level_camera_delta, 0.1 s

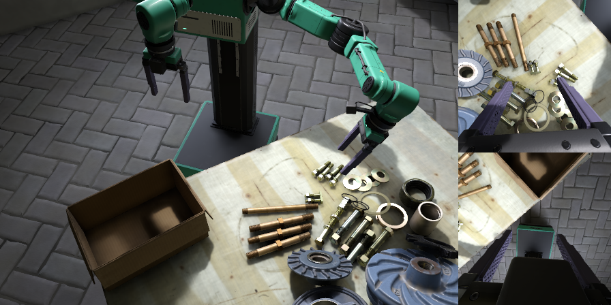R -176 709 779, 0 100 0, -95 0 32, 80. L 282 876 686, -41 91 -5, 10 10 99, 80. Camera 1060, -3 77 63, 100 4 0

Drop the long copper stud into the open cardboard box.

R500500500500500500500 L440528475507490501500
